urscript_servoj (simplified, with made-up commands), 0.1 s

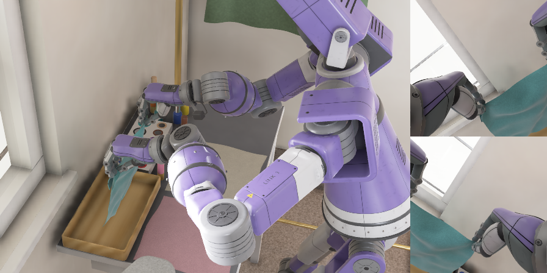R joints 53 12 -49 121 -13 -93 49, 511 0 265, 45 1 -89, 89 0 45, 0, tips 15 34 124, 21 49 125, 4 47 126, -13 47 121. L joints 89 65 -86 131 13 -67 83, 512 198 265, 45 0 -89, -89 0 -45, 0, tips 18 -37 124, 22 -50 126, 4 -45 124, -13 -47 122. Torso joints 495. Base. Camera 63 1243 1281, 17 -76 -63, -97 -25 4
right: servoj([0.9312, 0.2129, -0.8615, 2.1044, -0.2314, -1.6237, 0.8478])
right: rq_move(255)
right: set_thumb([0.015, 0.034, 0.124])
right: set_index([0.021, 0.049, 0.125])
right: set_middle([0.004, 0.047, 0.126])
right: set_ring([-0.013, 0.047, 0.121])
left: servoj([1.5594, 1.1376, -1.5023, 2.2883, 0.2281, -1.1686, 1.4467])
left: rq_move(255)
left: set_thumb([0.018, -0.037, 0.124])
left: set_index([0.022, -0.050, 0.126])
left: set_middle([0.004, -0.045, 0.124])
left: set_ring([-0.013, -0.047, 0.122])
set_torso([0.495])
set_base([0.000, 0.000, 0.0000])

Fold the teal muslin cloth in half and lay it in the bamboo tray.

right: servoj([0.9560, 0.2349, -0.8623, 2.1702, -0.2333, -1.6647, 0.8403])
right: set_thumb([0.017, 0.047, 0.120])
right: set_index([0.020, 0.040, 0.121])
right: set_middle([0.004, 0.042, 0.123])
left: servoj([1.5766, 1.1425, -1.4798, 2.3480, 0.2208, -1.2204, 1.4555])
left: set_thumb([0.017, -0.049, 0.119])
left: set_index([0.020, -0.041, 0.122])
left: set_middle([0.005, -0.042, 0.123])
